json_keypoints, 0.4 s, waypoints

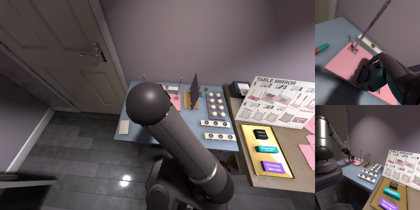R 435 355 41, 0 0 -100, 96 28 0, 41, tips 15 7 125, 15 83 126, 6 43 67, -10 42 59, -22 41 53. Base. Camera 5 181 745, 49 19 -85, 36 -93 0
{"arm": {"points": [434.6, 354.6, 160.6, 405.5, 346.2, 40.5, 464.5, 363.5, 40.8], "thumb": [15.2, 6.7, 124.6], "index": [15.3, 82.8, 125.7], "middle": [6.4, 43.5, 66.9], "ring": [-10.3, 41.9, 58.5], "little": [-21.6, 40.7, 53.4]}, "base": [0.0, 0.0, 0.000]}

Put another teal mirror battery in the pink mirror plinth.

{"arm": {"points": [433.8, 357.1, 177.3, 404.2, 348.4, 57.2, 463.9, 366.0, 57.4], "thumb": [15.3, 8.9, 124.7], "index": [15.3, 87.0, 125.9], "middle": [6.4, 43.9, 73.6], "ring": [-10.3, 41.1, 64.3], "little": [-21.5, 39.8, 57.9]}}
